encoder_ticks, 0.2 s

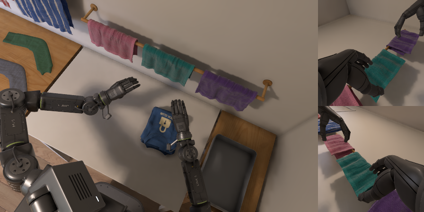R joints 23 45 -32 114 -33 -2 64, 574 -122 1060, 85 40 -35, 14 47 87, 61, tips 12 3 105, 18 76 106, 3 76 105, -11 77 102, -24 78 91. L joints 72 56 -95 115 -67 -36 118, 573 89 1066, 85 -39 -35, -14 47 -87, 61, tips 12 -2 105, 18 -76 106, 3 -76 105, -10 -77 103, -23 -77 91. Torso joints 727. Base. Camera 118 -180 1999, 41 12 -90, 44 -90 8
2314,2561,1680,3341,1673,2023,2771,61,12,3,105,18,76,106,3,76,105,-11,77,102,-24,78,91,2868,2683,968,3355,1286,1633,3391,61,12,-2,105,18,-76,106,3,-76,105,-10,-77,103,-23,-77,91,727,0,0,2048

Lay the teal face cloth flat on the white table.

2277,2470,1747,3293,1599,2118,2689,61,12,3,105,18,76,106,3,76,105,-11,77,102,-23,77,91,2862,2669,955,3310,1155,1604,3426,61,13,-3,105,18,-76,106,3,-76,105,-10,-77,103,-23,-77,91,728,0,0,2048
